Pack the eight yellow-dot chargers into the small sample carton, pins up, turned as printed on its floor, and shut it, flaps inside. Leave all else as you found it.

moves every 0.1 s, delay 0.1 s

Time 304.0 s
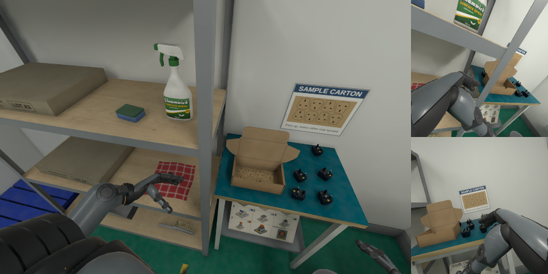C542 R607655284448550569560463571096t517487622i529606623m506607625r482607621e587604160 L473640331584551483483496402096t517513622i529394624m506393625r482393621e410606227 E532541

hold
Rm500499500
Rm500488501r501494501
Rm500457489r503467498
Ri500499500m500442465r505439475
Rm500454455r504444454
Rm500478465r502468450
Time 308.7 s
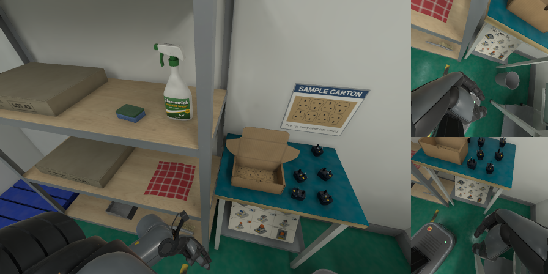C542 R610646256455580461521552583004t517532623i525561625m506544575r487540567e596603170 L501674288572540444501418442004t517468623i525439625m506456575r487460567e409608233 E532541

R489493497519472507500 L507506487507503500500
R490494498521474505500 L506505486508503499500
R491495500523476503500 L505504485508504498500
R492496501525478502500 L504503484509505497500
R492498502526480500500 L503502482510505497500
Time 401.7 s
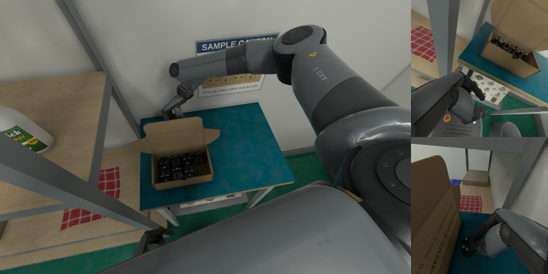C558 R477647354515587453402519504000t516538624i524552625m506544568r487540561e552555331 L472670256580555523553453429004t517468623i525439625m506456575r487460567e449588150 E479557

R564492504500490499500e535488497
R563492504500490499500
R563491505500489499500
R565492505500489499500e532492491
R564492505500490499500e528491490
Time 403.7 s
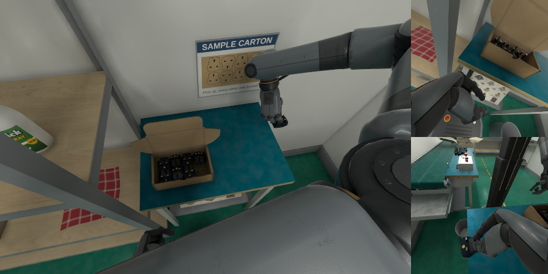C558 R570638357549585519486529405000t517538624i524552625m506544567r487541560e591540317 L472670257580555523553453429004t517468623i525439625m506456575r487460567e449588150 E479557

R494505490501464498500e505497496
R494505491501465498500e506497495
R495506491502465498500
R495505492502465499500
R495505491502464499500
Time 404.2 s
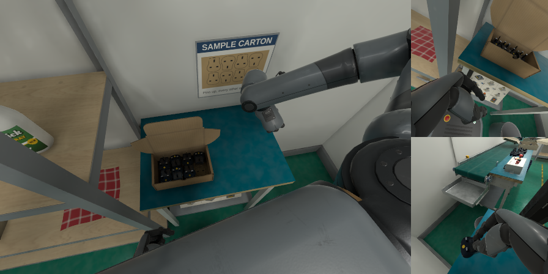C558 R567641353529583548548531418000t517538624i524552625m506544567r487541560e595539314 L472670257580555523553453429004t517468623i525439625m506456575r487460567e449588150 E479557

R493505492502464499500
R491505492502465498500
R488505492502465498500
R485506492503464499500
R482506492503464499500e507500493
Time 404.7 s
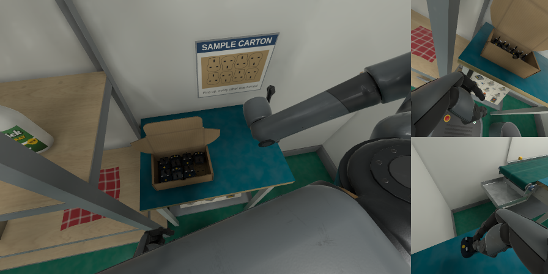C558 R560644349495581559589530466000t517538624i524552625m506544567r487541560e601541308 L472670257580555523553453429004t517468623i525439625m506456575r487460567e449588150 E479557

R479505492502464499500e505501494
R475505493502464499500e506506493
R473506493502464498500e508510492
R472506493503464499500e506506494
R472506493503464499500e503504496
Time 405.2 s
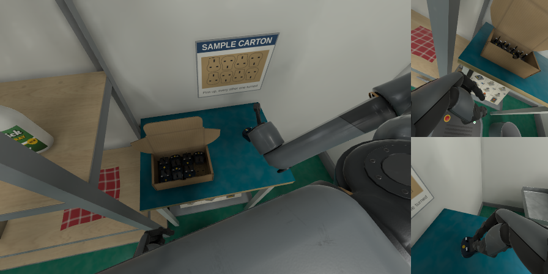C558 R546647344461580546591527530000t517538624i524552625m506544567r487541560e603543305 L472670257580555523553453429004t517468623i525439625m506456575r487460567e449588150 E479557

R471506494502465499500
R472508494502467499500
R482515497501479499500
R494523500500492500500
R499522501
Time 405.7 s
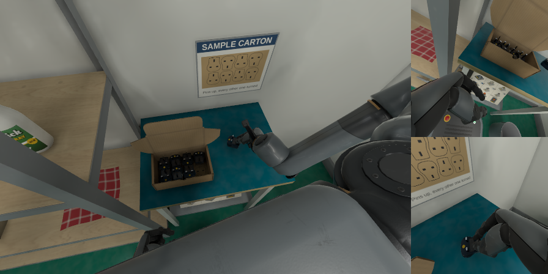C558 R534654341446580526569525568000t517538624i524552625m506544567r487541560e602547308 L472670257580555523553453429004t517468623i525439625m506456575r487460567e449588150 E479557

R501516501
R501511500
R500507500
hold
hold
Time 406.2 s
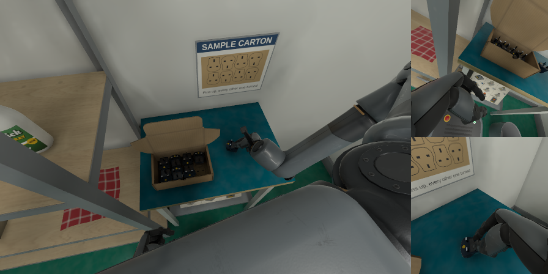C558 R534660341446580526569525568000t517538624i524552625m506544567r487541560e600551310 L472670257580555523553453429004t517468623i525439625m506456575r487460567e449588150 E479557

hold
Rt502503499i500496499
Rt500499500i500499500
Ri500501500
Rt500499500i500502500
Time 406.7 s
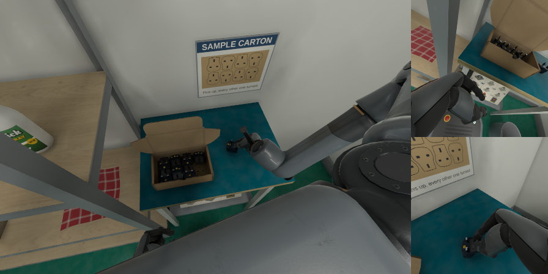C558 R534660341446580526569525568000t516536624i524553626m506544567r487541560e600551310 L472670257580555523553453429004t517468623i525439625m506456575r487460567e449588150 E479557

Rt500498500i500503500
Rt500498500i500505500
Rt500494499i501513499m500500503r500499503
Rt501494499i502515498m500500505r500499505
Rt501496500i501509499m500500506r500499505
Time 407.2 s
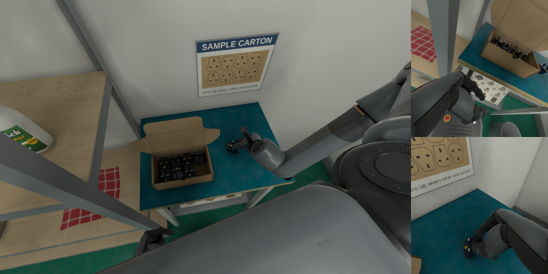C558 R534660341446580526569525568002t516532624i524557626m506544568r487541561e600551310 L472670257580555523553453429004t517468623i525439625m506456575r487460567e449588150 E479557

Rt501500500i500502500m500500505r500500504
Rt500503500i500497501
hold
R500496500m500500501r500500501
R500491500
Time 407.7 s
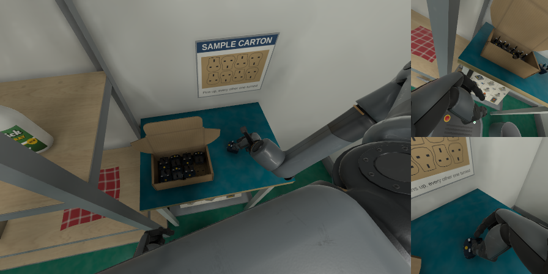C558 R534659341446580526569525568004t517532623i525561625m506543574r487540566e600550309 L472670257580555523553453429004t517468623i525439625m506456575r487460567e449588150 E479557

R500484500
R500476500
R500478500
R500489500
R500498500
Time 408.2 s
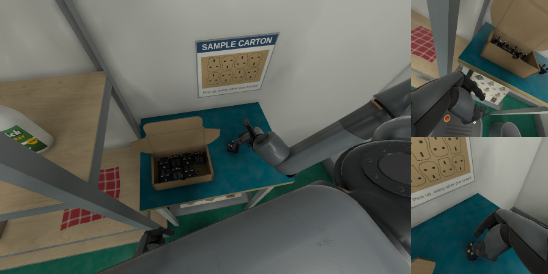C558 R534650341446580526569525568004t517532623i525561625m506543575r487540567e604544306 L472670257580555523553453429004t517468623i525439625m506456575r487460567e449588150 E479557

hold
hold
R500500500
Re503505496
Re506507493
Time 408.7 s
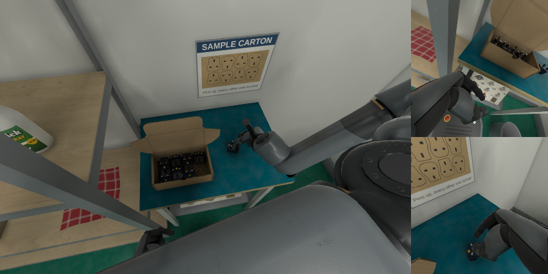C558 R534650341446580526569525568004t517532623i525561625m506543575r487540567e604545305 L472670257580555523553453429004t517468623i525439625m506456575r487460567e449588150 E479557

Re507507492
Re507507492
hold
R500499500
hold
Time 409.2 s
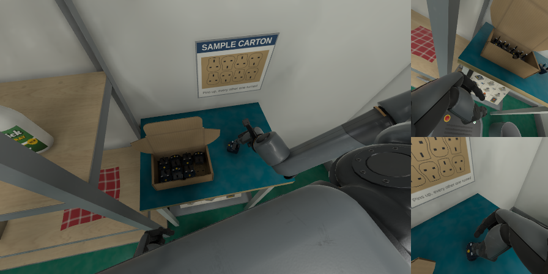C558 R534651341446580526569525568004t517532623i525561625m506543575r487540567e607548302 L472670257580555523553453429004t517468623i525439625m506456575r487460567e449588150 E479557

hold
R501500502498514501500
R503500503496529502500
R502501503494534502500
R502501503493535501500
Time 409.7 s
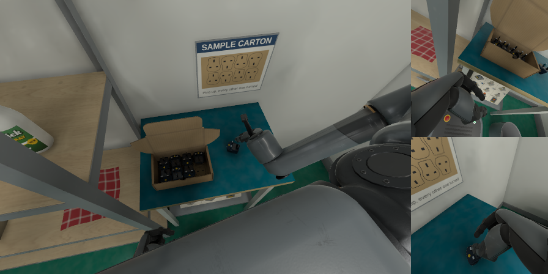C558 R535651343454580539586530541004t517532623i525561625m506543575r487540567e603551306 L472670257580555523553453429004t517468623i525439625m506456575r487460567e449588150 E479557

R502501503494535501500
R503500503494535501500
R503500504494535501500
R502500505494535502500
R501500506494536502500
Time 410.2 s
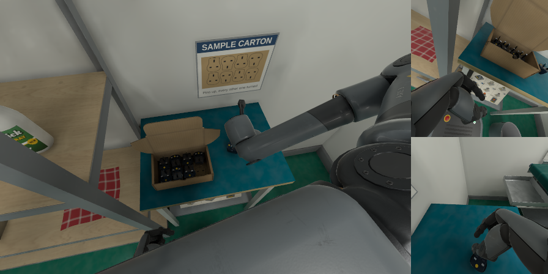C558 R538651345481584551591534478004t517532623i525561625m506543575r487540567e595556314 L472670257580555523553453429004t517468623i525439625m506456575r487460567e449588150 E479557

R502499506493535502500
R502499507493534502500
R502499507494535501500
R501499507494535501500
R502498508494535502500
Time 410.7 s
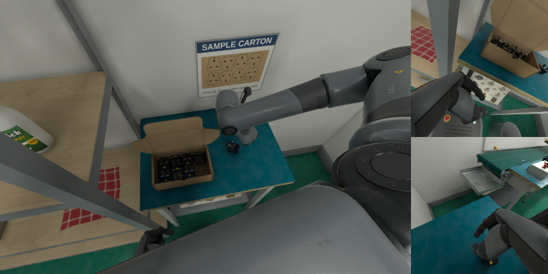C558 R540650349510589544557531424004t517532623i525561625m506543575r487540567e589558318 L472670257580555523553453429004t517468623i525439625m506456575r487460567e449588150 E479557

R502497509493534502500
R501497508493534502500e494500504
R499497508494534502500e494499504
R498497509494535502500
R495496510494534502500
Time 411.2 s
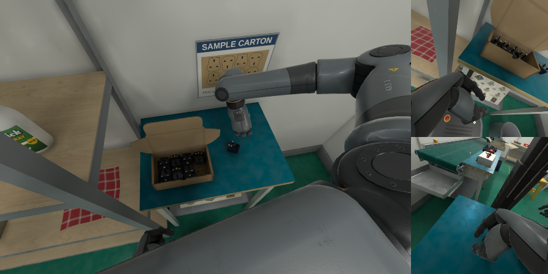C558 R540649353528594520498522402004t517532623i525561625m506543575r487540567e585558320 L472670257580555523553453429004t517468623i525439625m506456575r487460567e449588150 E479557

R492495509494534502500
R488494508494534502500
R484493508494535502500
R482493508495534502500
R483493508495531502500e499500500
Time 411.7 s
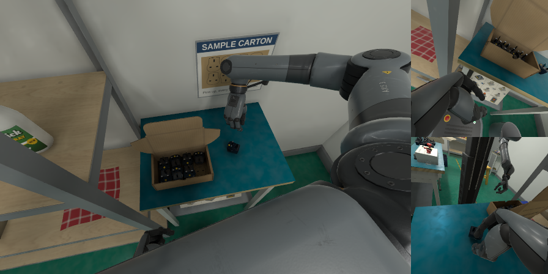C558 R534646356529595493443512418004t517532623i525561625m506543575r487540567e583561321 L472670257580555523553453429004t517468623i525439625m506456575r487460567e449588150 E479557

R489496505497520501500e499498501
R495498502
R499500500500501500500
hold
hold
hold
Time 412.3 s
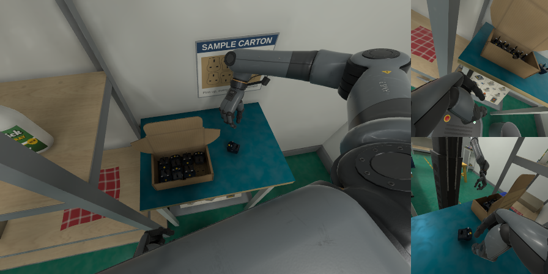C558 R530644357526595483425508434004t517532623i525561625m506543575r487540567e583561321 L472670257580555523553453429004t517468623i525439625m506456575r487460567e449588150 E479557

hold
R502510486
R503521472
R504526466
R504525468
R503521479500500501500
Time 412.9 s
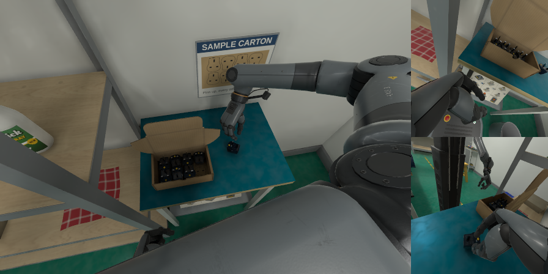C558 R531654345526595483425509434004t517532623i525561625m506543575r487540567e588563318 L472670257580555523553453429004t517468623i525439625m506456575r487460567e449588150 E479557

R501517490
R500512497
R500508499
hold
R500501500
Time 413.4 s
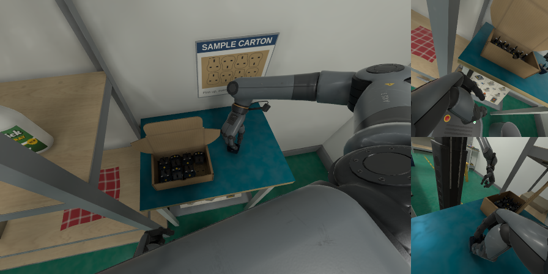C558 R532660342525595483425508434004t517532623i525561625m506543575r487540567e589566317 L472670256580555523553453429004t517468623i525439625m506456575r487460567e449588150 E479557

hold
hold
Rt500504500i500495500
R499501500
Ri500494500
Rt500504500i500494500
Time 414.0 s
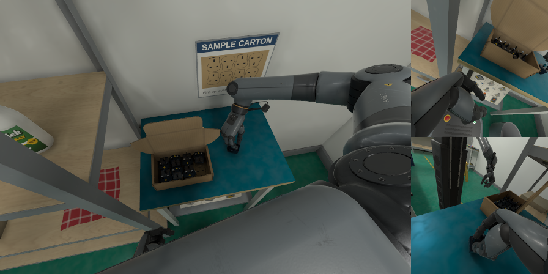C558 R532660342525595483425508434000t517535623i524557625m506543575r487540567e588566317 L472670257580555523553453429004t517468623i525439625m506456575r487460567e449588150 E479557

Ri500494500
Rt500504500
Rt500501500
Rt501505498i500493497m500500498r500500498
R501497500m500500497r500500497
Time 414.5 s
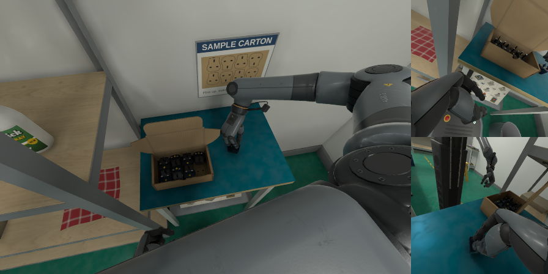C558 R532660342525595483425508434000t517537624i524552625m506543574r487540566e588566317 L472670257580555523553453429004t517468623i525439625m506456575r487460567e449588150 E479557

R502480499500501500500t501507498i499492497e507485499
R504461497501504500500m500500497r500500497e517472494
R507451488502514501500m500500497r500500497e530463482
R506451478502524502500m500500497
R490461471502529502500
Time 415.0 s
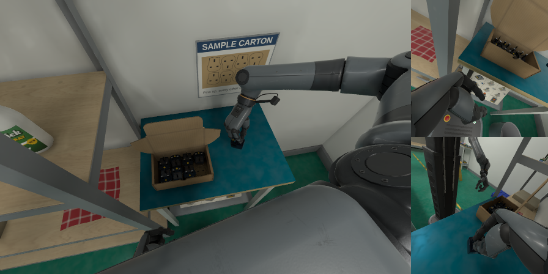C558 R534642337520596482414509450000t516537623i524552625m506544570r487540562e600551309 L472670256580555523553453429004t517468623i525439625m506456575r487460567e449588150 E479557

R471474469502530503500m500500498r500501498
R459489471502529503500
R455500475502528502500
R456506477502525502500
R461508480502521503500
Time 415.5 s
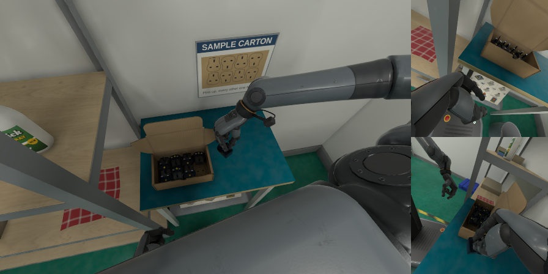C558 R514636323507597479400507499000t516537623i524552625m506544568r487541560e606545303 L472670257580555523553453429004t517468623i525439625m506456575r487460567e450588150 E479557

R464508480502520503500
R465508481502519503500
R466508481502518503500e499543497
R475506488502513502500e501540494
R488503496501507501500e501526494
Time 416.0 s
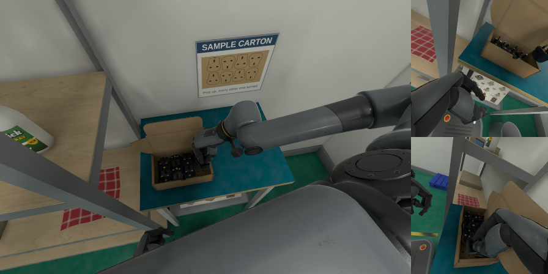C558 R497640313497598481405503530000t516537623i524552625m506544568r487541560e605561303 L472670257580555523553453429004t517468623i525439625m506456575r487460567e449588150 E479557

R497501500e501509497
R500501500
R500501500501500500500
hold
hold
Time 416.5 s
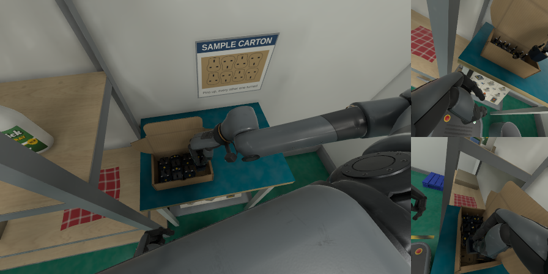C558 R496641313496598481405502532000t516537623i524552625m506544568r487541560e605564302 L472670257580555523553453429004t517468623i525439625m506456575r487460567e449588150 E479557

R501515501500501500500
R502530502
R502535501500501501500
R501531501
R500525501
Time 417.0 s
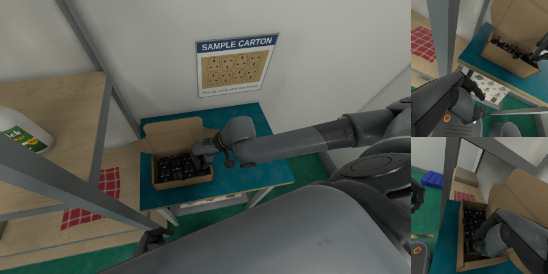C558 R496654313495598481406502534000t516537623i524552625m506544568r487541560e604572300 L472670257580555523553453429004t517468623i525439625m506456575r487460567e449588150 E479557

R500519501t503507498i499494498m500501499
R500514501
R500509501
R500504500
hold
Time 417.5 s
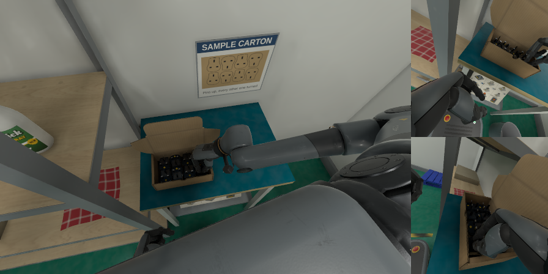C558 R496660314495598482406501533000t517538623i524552625m506545567r487541560e602577300 L472670257580555523553453429004t517468623i525439625m506456575r487460567e449588150 E479557

hold
Rt501503499i500496499
Rt500499500i500499500
Ri500501500
Rt500499500i500502500
Rt500498500i500503500
Rt500497500i500503500
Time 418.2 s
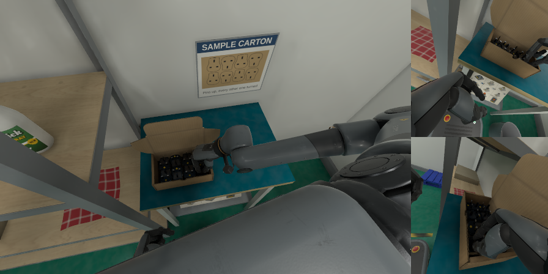C558 R496660314495598482406502534000t516536624i524554625m506545567r487541560e602577300 L472670257580555523553453429004t517468623i525439625m506456575r487460567e449588150 E479557

Rt501493500i501509500m500499503r500499503
Rt501496500i501507500m500499505r500499505
Rt500499500m500500506r500499505
Ri500501500m500500505r500500504
hold
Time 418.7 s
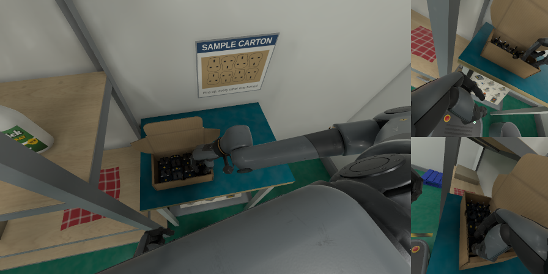C558 R496660314495598482406502534005t517532624i525562625m506544573r487540565e602577300 L472670257580555523553453429004t517468623i525439625m506456575r487460567e449588150 E479557

R499499500m500500502
R499497500r500500501
R498492500
R499484500
R499476499
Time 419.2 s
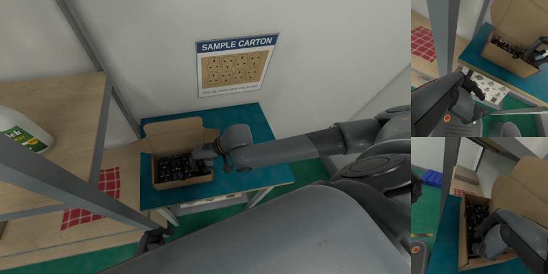C558 R496657314495598482406502534004t517532624i525561625m506544575r487540567e603575300 L472670257580555523553453429004t517468623i525439625m506456575r487460567e449588150 E479557

R499472498
R499474496
R499481495500500499500
R499491497
hold
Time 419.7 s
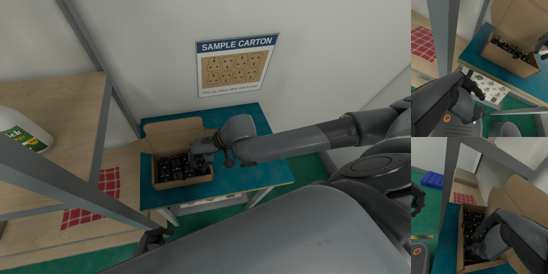C558 R495646312496598482406502534004t517532624i525561625m506544575r487540567e605569301 L472670257580555523553453429004t517468623i525439625m506456575r487460567e449588150 E479557

hold
hold
B496500498
B484500492
B467500483
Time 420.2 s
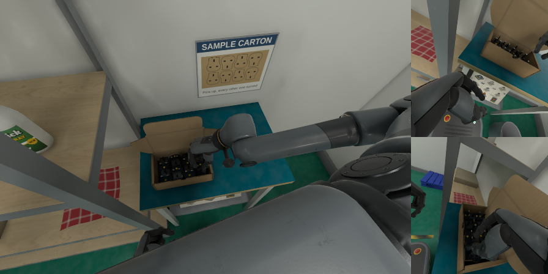C558 R495646312496598481406502534004t517532624i525561625m506544575r487540567e604569301 L473670256580555523553453429004t517468623i525439625m506456575r487460567e449588150 E479557

B454501474
R504497493 B449502470
B452502472
B461501481
R496502505 B477500490
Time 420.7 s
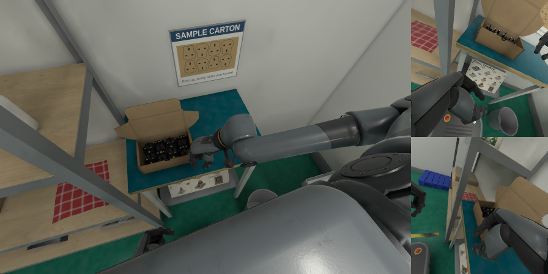C558 R495646313495598482406502534004t517532624i525561625m506544575r487540567e604569303 L472670257580555524553453429004t517468623i525439625m506456575r487460567e448588152 E479557

R496502505
hold
hold
hold
hold
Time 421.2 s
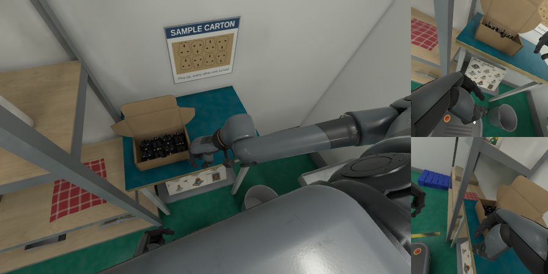C558 R495646312496598481406502534004t517532624i525561625m506544575r487540567e605569300 L472670256580555523553453429004t517468623i525439625m506456575r487460567e449588149 E479557

E501500
E512495
E529487
E539482
E534485
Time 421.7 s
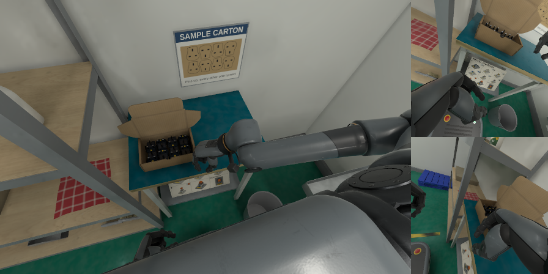C556 R503647312494598482409502542004t517532624i525561625m506544575r487540567e610570290 L475671258582555516546453425004t517468623i525439625m506456575r487460567e442589154 E484555

hold
hold
hold
hold
hold
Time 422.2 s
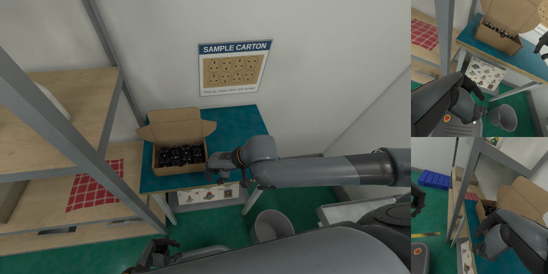C554 R508647311493598482412502548004t517532624i525561625m506544575r487540567e614570282 L477672260583555510541453422004t517468623i525439625m506456575r487460567e437589158 E488553

hold
R498500502500500502500 L499494511504502502500t500502500i500498500
R495501504500499505500 L498487525509503503500t500508500i500493500
R492502507501499508500 L497479540513505505500t500513500i501488500
R490502509501499510500 L497473549516507507500t500517500i501484500
R488501510501499512500 L498468553518508508500t500518500i501482500
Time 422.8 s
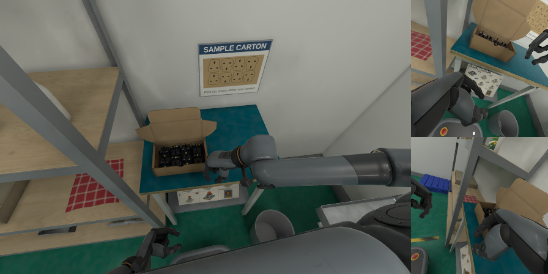C554 R506648313485597483412494547004t517532624i525561625m506544575r487540567e614572282 L476665272580558513538467414017t516477624i526430625m506456575r487460567e435596164 E488553

R487501512502500513500 L499466552517508509500t501519500i502482500
R487500514503503515500 L499464552514507509500t500514500i501487500
R486499516503506518500 L500464551510507510500t500508500
R485499518503509521500 L498467548504504511500
R486498519504512522500 L495472545498500512500
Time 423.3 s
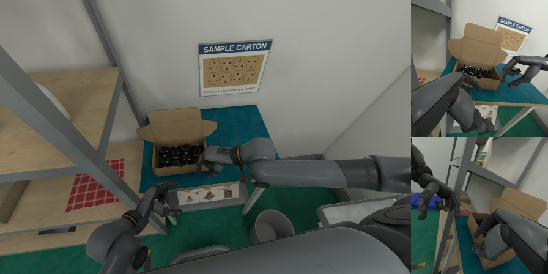C554 R497648321457590489420468551004t517532624i525561625m506544575r487540567e612582277 L475648300572567518528495404049t517498624i528409625m506456575r487460567e431612182 E488553

R489498517504515522500 L490481538491494511500
R491499514504517520500 L484491529485488510500
R493500511504517517500 L478498521482481508500e510516542
R493500508503517515500 L473503518482475507500e501512540
R492500506504517513500 L469505517484471506500e495508537
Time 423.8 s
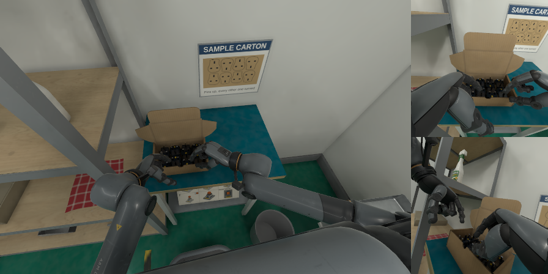C554 R490646329428568510453441565004t517532624i525561625m506544575r487540567e600608251 L466641317555582513549481415050t517499624i528409625m506456575r487460567e436623206 E488553

R492500504505517510500 L468505516487468505500e492505535
R492501502506516506500 L466505518492467505500e491502532
R492501502507517503500 L465505522497466504500e490501530
R493503504507519498500 L465503531504469503500e494500527
R495504506507520493500 L467502538510473502500e489498526
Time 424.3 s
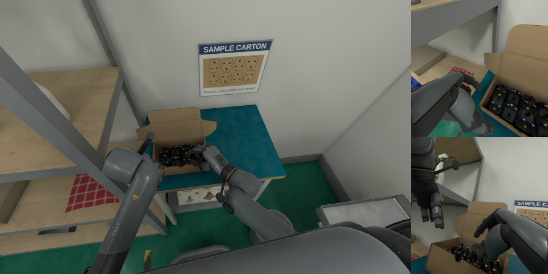C554 R486646332427556539482429568004t517532624i525561625m506544575r487540567e573620224 L448644328537589528589475461050t517499624i528409625m506456575r487460567e432625223 E488553

R497504506506516490500 L475500535513482500500e488497519
R499505505505511490500 L483499529512490499500e492499512
R500511502509505490500 L493499516507496500500
R500517500513501490500
R500512499510500493500
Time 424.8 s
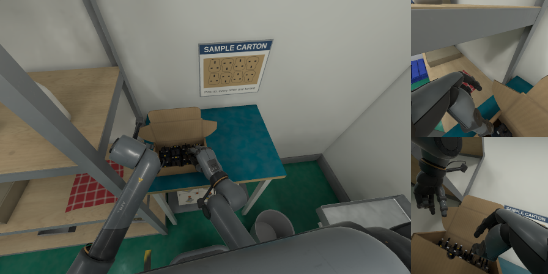C554 R486650335448559561483422560004t517532624i525561625m506544575r487540567e555620216 L438644343528582550596480479050t517499624i528409625m506456575r487460567e430624229 E488553

R500504499 L502500500
hold
R500500500
hold
R501502500
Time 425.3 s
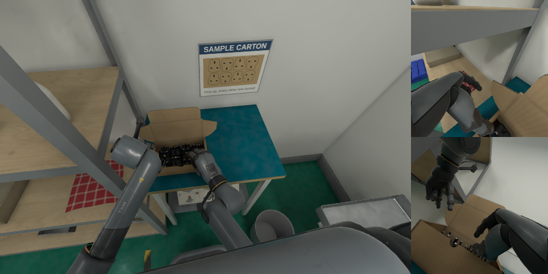C554 R486652335450558565479419556004t517532624i525561625m506544575r487540567e555620216 L438644343528582550596481479050t517499624i528409625m506456575r487460567e430624229 E488553

R500505500
R499506500
R499507500
R500507500
Rt500495501
